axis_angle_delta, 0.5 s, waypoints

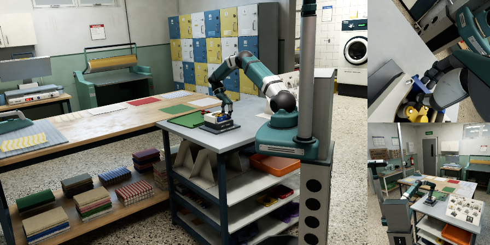R 466 -311 94, 10 11 -99, -90 43 -4, 17, tips 15 31 124, 24 63 125, 7 63 125. Base. Camera -216 1397 624, 48 -83 -29, -87 -48 -8

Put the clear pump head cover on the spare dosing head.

position: 0.6 -2.9 4.5; rotation: 0.16 -0.68 0.72 19.0; gripper: 1.8; thumb: 0.0 0.0 0.0; index: 0.0 0.0 0.0; middle: 0.0 -0.1 0.0
base: 0.0 0.0 0.0
